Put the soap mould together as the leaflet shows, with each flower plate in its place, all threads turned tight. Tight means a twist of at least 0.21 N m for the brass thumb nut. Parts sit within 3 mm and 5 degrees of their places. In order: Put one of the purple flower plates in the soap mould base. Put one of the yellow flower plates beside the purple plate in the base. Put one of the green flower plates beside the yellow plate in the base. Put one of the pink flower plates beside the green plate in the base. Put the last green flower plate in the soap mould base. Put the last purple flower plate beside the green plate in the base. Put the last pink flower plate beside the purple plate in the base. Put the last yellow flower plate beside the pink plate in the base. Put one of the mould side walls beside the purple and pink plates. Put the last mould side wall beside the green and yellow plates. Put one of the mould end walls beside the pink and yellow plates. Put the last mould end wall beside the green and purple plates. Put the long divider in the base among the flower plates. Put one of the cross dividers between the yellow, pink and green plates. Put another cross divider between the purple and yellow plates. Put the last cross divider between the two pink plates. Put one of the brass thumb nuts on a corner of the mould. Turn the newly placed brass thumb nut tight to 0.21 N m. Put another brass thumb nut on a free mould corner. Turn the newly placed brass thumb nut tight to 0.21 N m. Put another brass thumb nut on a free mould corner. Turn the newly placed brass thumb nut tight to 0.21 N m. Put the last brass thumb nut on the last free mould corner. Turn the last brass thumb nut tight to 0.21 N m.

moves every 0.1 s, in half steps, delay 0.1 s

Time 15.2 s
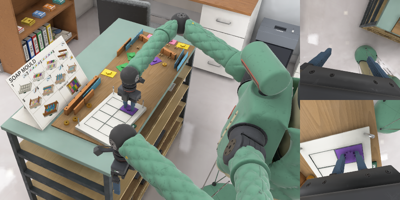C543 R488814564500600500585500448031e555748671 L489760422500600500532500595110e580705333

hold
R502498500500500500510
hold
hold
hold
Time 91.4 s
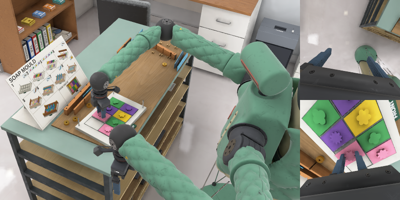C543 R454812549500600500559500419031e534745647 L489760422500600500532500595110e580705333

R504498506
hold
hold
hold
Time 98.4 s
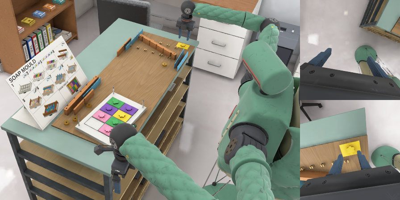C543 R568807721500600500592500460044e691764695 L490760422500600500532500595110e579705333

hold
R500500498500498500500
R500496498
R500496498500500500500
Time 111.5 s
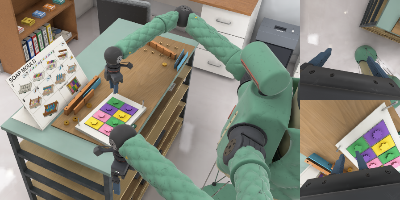C543 R469800586499600500549500413035e561738673 L489760422500600500532500595110e580705333

R558498627500536498500e595512562
R558498625500536500500e595514556
R558498625500538500500e596514551
R560496623500538500500e596512545
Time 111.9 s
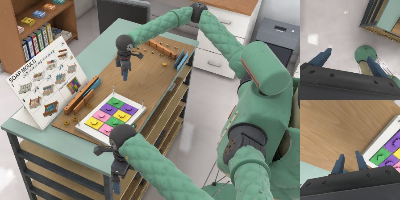C543 R481800613500600500524500403035e583740688 L489760422500600500532500595110e580705333

R560496627500538500500e598514541
R560498629500538500500e598518537
R560500629500538500500e595518530
R560498627502536498500
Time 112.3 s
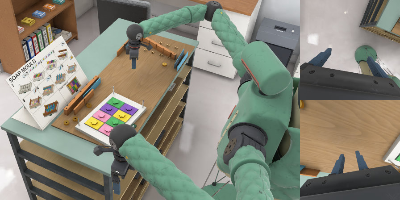C543 R493800638499600500498499400035e605742697 L490760422500600500532500595110e580705333

R560498627502536498500
R560498629500538500500
R560498627500538500500e585520514
R558496623500536500500e574510507
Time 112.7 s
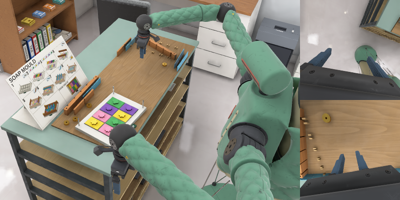C543 R505800665500600500471500404035e626747702 L489760422500600500532500595110e580705333

R558496625502538500500
R560498627502538500500
R556498621500536500500
R549498604500532500500
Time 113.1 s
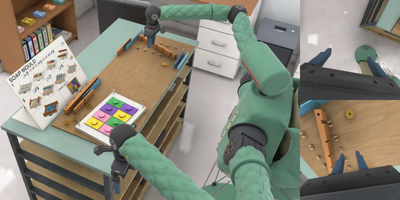C543 R517800691500600500446500416035e643751703 L490760422500600500532500595110e580706333

R542500586500526500500e534506500
R526508551502516500500
R511520523
R504526504
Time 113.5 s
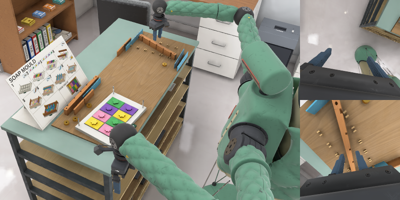C543 R525801709499600499432499427035e651753703 L490760422500600500532500595110e579705333

R502522498
R502512498500500500500
hold
hold
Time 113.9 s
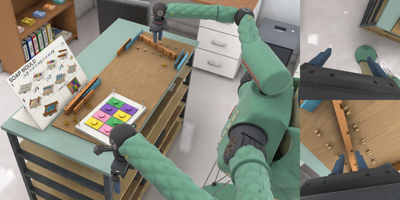C543 R525806710500600500431500427035e652754703 L489760422500600500532500595110e579706333

hold
hold
R500496496
R500496494
R500496494
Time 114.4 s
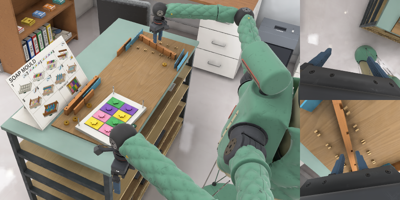C543 R525806709500600500431500427035e652754703 L490760422500600500532500595110e579705333

R500496496
hold
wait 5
R504498496
R508504496
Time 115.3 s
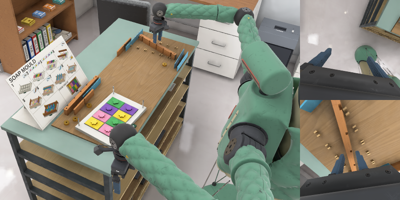C543 R525806709500600500431500427035e651754703 L490760422500600500532500595110e579705333

R508516496
R506528498
R502538498
R500540500
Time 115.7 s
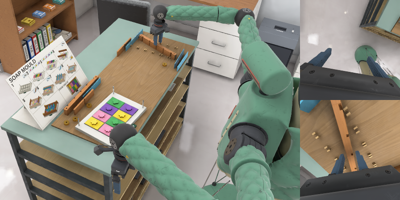C543 R526810709500600500431500427035e653755703 L490760422500600500532500595110e579706333

R500530500
R500514498
R502502498
hold
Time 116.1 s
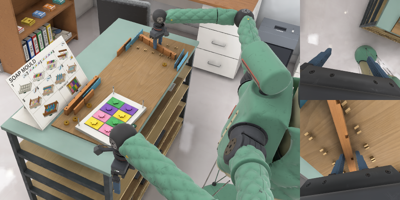C543 R526816709500600500431500427035e652756704 L490760422500600500532500595110e579706333

hold
hold
R500498498500500500466
hold
R502496498
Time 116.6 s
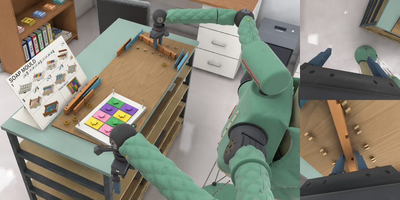C543 R526817709500600500431500427022e652756704 L490760422500600500532500595110e579705333

hold
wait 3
R502488498
R500476498
R500448496
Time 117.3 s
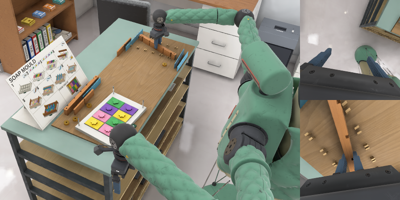C543 R526816709500600500431500427020e652756704 L490760422500600500532500595110e579706333

R498422492500498500500e488478499
R485404471502490500500
R471406445502480500500
R454434412500470498500
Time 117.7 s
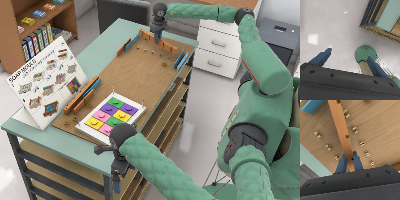C543 R525803706500600500433500426020e651753703 L490760422500600500532500595110e580705333

R441458387498462498500
R436482377500458500500e414476496
R436492377500458500500e410472492
R436496377500458500500e404476490
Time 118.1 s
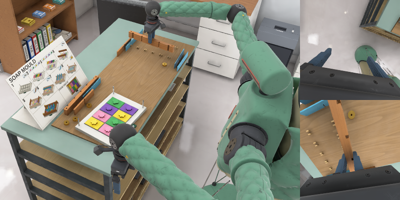C543 R513793686501600500454500411020e638748703 L489760422500600500532500595110e579705333

R436496377498458500500e399480485
R436496373498456500500e395480481
R436498377500456500500e389482475
R434494373500456500500e387482471
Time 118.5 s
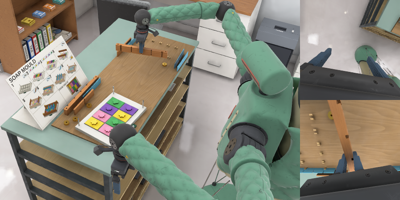C543 R500794660501600500483500401020e619743700 L489760422500600500532500595110e580706333

R434496375500456500500e382482462
R436496377498456500500e386484459
R434496375498456500500e382490452
R436496379500458500500e382494446
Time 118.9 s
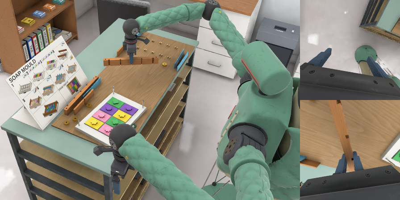C543 R485793634502600501516500401020e596739693 L489760422500600500532500595110e580705333

R436498377500458500500e385492441
R436496377500456500500e385492433
R436496379500456500500e387496427
R434496377500456500500e390496421
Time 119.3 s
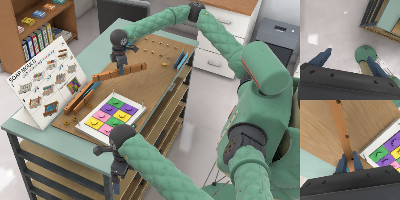C543 R472793609502600501545500410020e573737682 L489760422500600500532500595110e580705333

R435496381500458502500
R436496377500458502500
R438496379500458500500
R443496393500462500500
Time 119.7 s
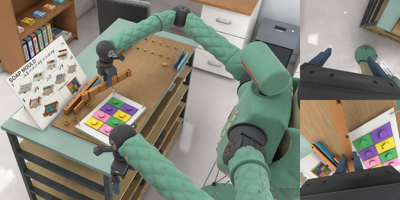C543 R457793583502600502570500429020e552736665 L489760422500600500532500595110e580705333

R454496414500468500500e432506423
R474498449500480502500e456502448
R491498478
R500506496498498502500
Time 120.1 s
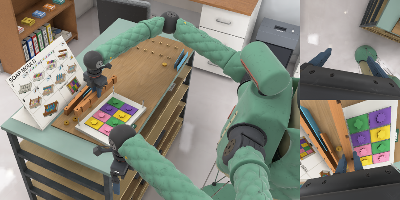C543 R447794564502600503585500447020e538736651 L489760422500600500532500595110e580705333

R502512502
hold
hold
R502496500
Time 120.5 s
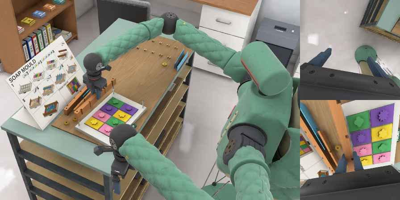C543 R447796563501600502585500447020e538737650 L490760422500600500532500595110e580705333

hold
hold
hold
R504498504
R504498506
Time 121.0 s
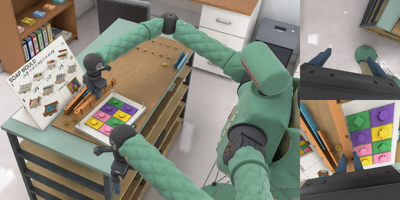C543 R447796563501600502585500447020e538737650 L489760422500600500532500595110e580705333

hold
hold
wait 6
R504496500
hold
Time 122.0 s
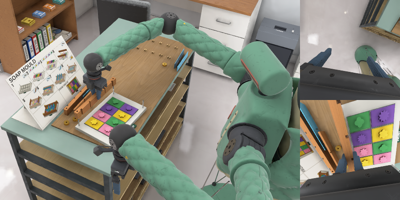C543 R447796564501600502585500447020e538737651 L489760422500600500532500595110e580705333

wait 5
R502496500
R502496496
R502498496
R502500498
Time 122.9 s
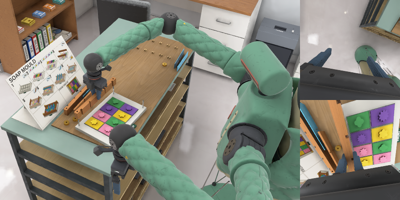C543 R447796564501600502585500447020e538737650 L489760422500600500532500595110e580705333

R502502502
R502502502
R502502502
R504502500
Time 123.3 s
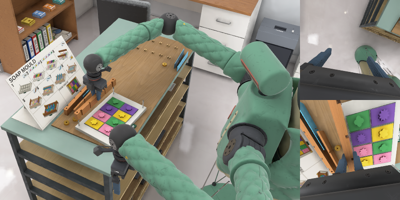C543 R447797563501600502585500447020e538738650 L489760422500600500532500595110e580705333

R504502500
hold
hold
hold
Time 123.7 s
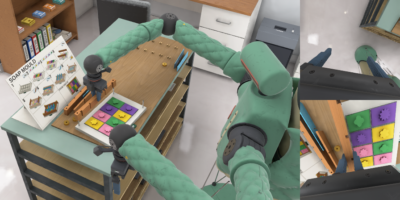C543 R447798563501600502585500447020e538738650 L489760422500600500532500595110e580705333

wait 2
R502498502
R502500502498500502500
hold
R504500500498500502500
R504502500
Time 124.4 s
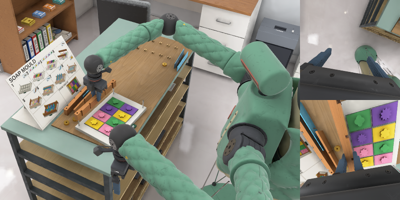C543 R447799563500600501585500447020e538739651 L489760422500600500532500595110e580705333

R502504500
R502506502
R502508502
R504508502
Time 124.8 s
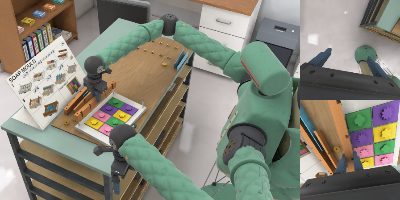C543 R447801563500600501585500447020e538740651 L489760422500600500532500595110e580705333

R502506500
R502506500
R502506500
R504506502
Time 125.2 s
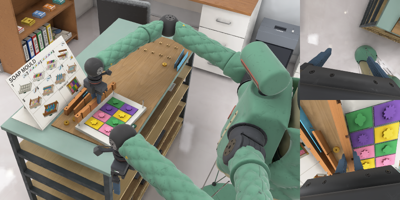C543 R447803563500600501585500447020e538741651 L489760422500600500532500595110e580705333

R502508502
R502508500
R502508500
R504506500
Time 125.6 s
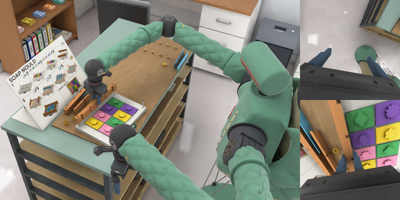C543 R447805563500600501585500447020e538742651 L489760422500600500532500595110e580705333

R504506502
R502508502
R502508502
R502506500
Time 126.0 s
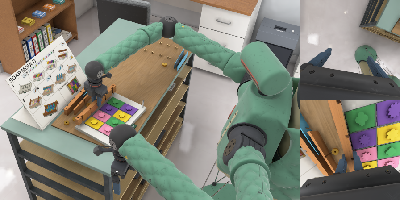C543 R447808563500600501585500447020e538744652 L489760422500600500532500595110e580705333

R502506500
R504508500
R504508502
R502506502
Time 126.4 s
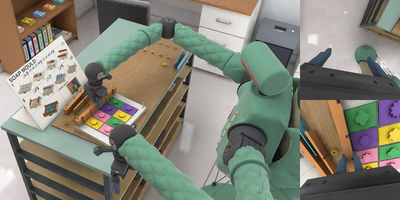C543 R447810563500600501585500447020e537745651 L489760422500600500532500595110e580705333

R502506502
R502506500
hold
R502498502500500500500
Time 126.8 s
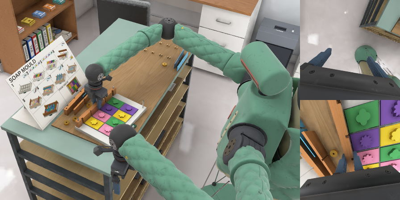C543 R447812563500600500585500447020e537746652 L489760422500600500532500595110e580705333

hold
hold
hold
R504498500500500500510
R504498500500500500509
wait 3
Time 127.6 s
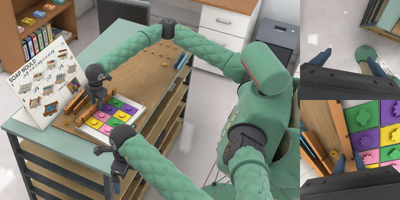C543 R447812563500600500585500447029e537746652 L489760422500600500532500595110e580705333

hold
R502488502
R502476502
R500452502e496476490
R496432504500500500506
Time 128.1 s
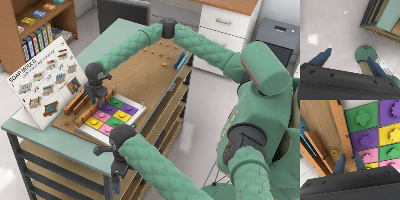C543 R447809563500600500585500447029e538745652 L489760422500600500532500595110e580705333

R477430515500498500500
R455448530500494500500
R422470548500490500500
R401488559500488500500
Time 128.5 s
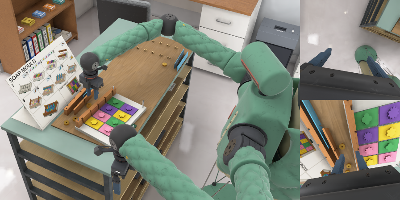C543 R440797567500600500587500450035e537739650 L490760422500600500532500595110e580705333

R401500559500486500500
R418506550500488502500
R450524532
R479540517
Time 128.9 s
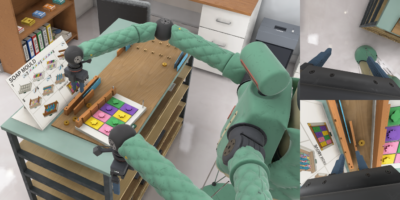C543 R421798578500600500590499457035e532742643 L489760422500600500532500595110e580705333

R496542506
R500528504
R502514500500498500500
hold
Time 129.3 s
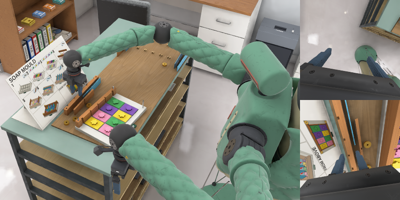C543 R419805579500600500590500457035e530746642 L489760422500600500532500595110e580705333

hold
hold
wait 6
R504500502
R504506504
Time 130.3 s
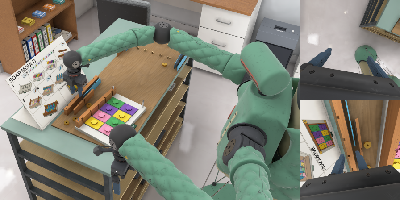C543 R419806579500600500591500458035e530747642 L489760422500600500532500595110e580705333

R502520504
R502532504
R502538502
R502534502
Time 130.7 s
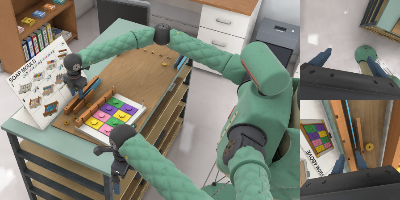C543 R419811580500600500591500458035e530749642 L489760422500600500532500595110e580705333

R502524500
R504514500
hold
hold
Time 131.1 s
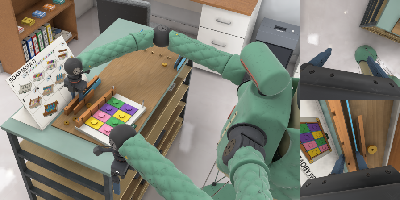C543 R420816580500600500591500458035e530752642 L489760422500600500532500595110e580705333

R502496502
hold
R502496502500500502466
Re491500488
hold
R502496500500500500500
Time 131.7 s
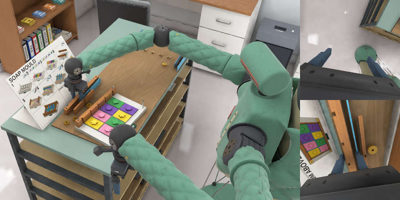C543 R419816580500600500591500458031e530751642 L489760422500600500532500595110e580705333

hold
hold
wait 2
R504490500
R504478500
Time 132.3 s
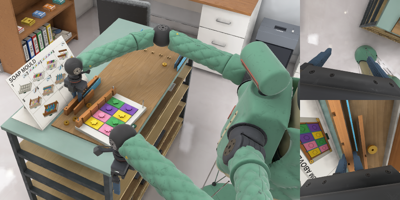C543 R419816580500600500591500458019e530751642 L489760422500600500532500595110e580705333

R502450502
R504426500
R510408496
R521408487500502500500
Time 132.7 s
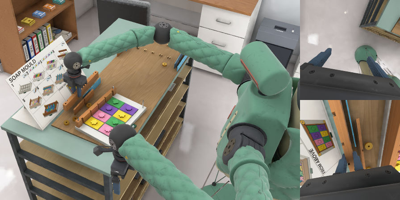C543 R420806580500600500591500458019e530747642 L489760422500600500532500595110e580705333

R546430466
R571456445502504498500
R591480428502504498500e508482506
R604488417502506498500e508486506
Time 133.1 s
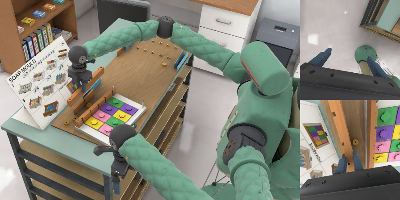C543 R430794571500600501590501456019e533740644 L489760422500600500532500595110e580705333

R608496413500506498500e506490504
R608498415500506498500e500494498
R610498413500506498500e496492492
R608498413500506498500e493490486
